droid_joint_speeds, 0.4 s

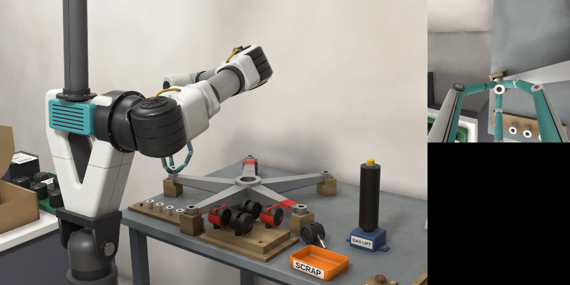R joints 107 0 -112 73 -73 59 9, 558 216 92, 10 21 -97, -50 -84 -23, 11, tips 0 -10 199, 10 6 199, -11 7 199. Torso joints 278. Base. Camera -867 -1061 727, 76 59 -28, 60 -80 -4

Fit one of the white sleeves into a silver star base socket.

[-0.12, -0.53, -0.07, -0.95, 0.33, 0.80, -0.43, 1.00, 0.000, 0.000, 0.000, 0.000, 0.000, 0.000, 0.000, 0.000, 0.000, 0.000, 0.000, 0.000, 0.000]
